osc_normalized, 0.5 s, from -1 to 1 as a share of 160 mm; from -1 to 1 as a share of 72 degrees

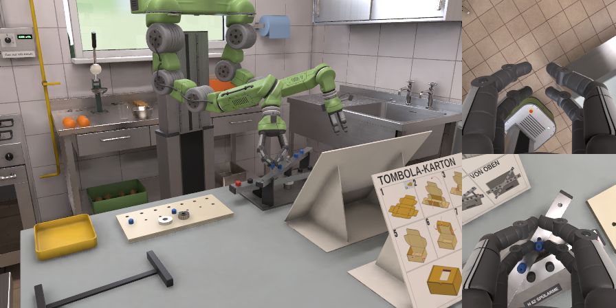R 624 -144 151, 39 -32 -87, -64 -77 0, 0, tips 18 -7 146, 18 6 145, -18 13 147, -18 -14 147. L 499 408 139, 24 24 -94, 71 -70 1, 17, tips 18 16 146, 18 -17 147, -18 -16 147, -18 17 147. Base. Camera 1433 -992 554, -73 61 -31, 64 77 -1

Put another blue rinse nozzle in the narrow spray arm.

[0.028, -0.032, -0.071, 0.000, 0.000, 0.000, 1.00, 0.000, 0.000, 0.000, 0.000, 0.000, 0.000, 0.000, 0.000, 0.000, 0.000, 0.000, 0.000, 0.000, 0.000, 0.000, 0.000, 0.000, 0.000, 0.73, 0.000, 0.000, 0.000, 0.000, 0.000, 0.000, 0.000, 0.000, 0.000, 0.000, 0.000, 0.000, 0.000, 0.000, 0.000]
